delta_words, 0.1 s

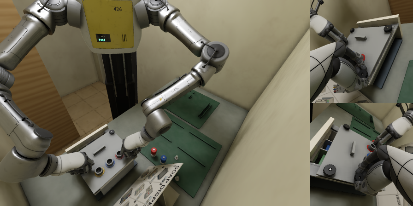R -266 618 249, -1 100 0, 86 1 52, 17, tips 16 34 134, 26 67 136, 7 67 135, -11 44 64. L -63 620 337, 2 100 0, 97 -1 23, 18, tips 16 -34 134, 26 -68 135, 7 -68 135, -11 -43 65. Base. Camera 752, 4 67 74, 100 -6 0

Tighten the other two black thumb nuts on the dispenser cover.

R left 1 cw 21 close 15t501515495i498489497m500492497r500500498 L left 1 up 1 near 1 tipaway 1 cw 20 close 14t501486495i499507498m500508497r500499497 B500500500
